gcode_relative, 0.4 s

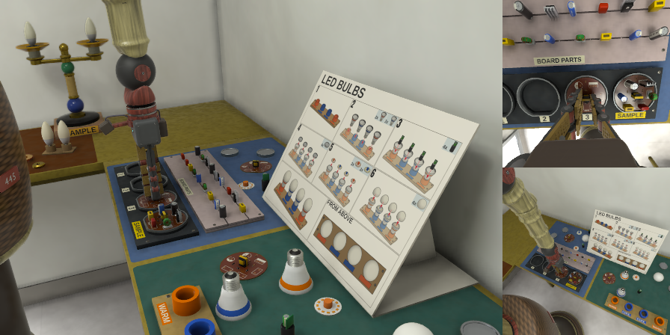R 371 255 825, 0 0 -100, 46 -89 0, 16. Base. Camera 735 -705 1286, -13 91 -39, 99 11 -6

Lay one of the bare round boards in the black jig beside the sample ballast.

G91 G1 X0.2 Y0.1 Z0.9 A0.0 B0.0 C0.0 S30.6
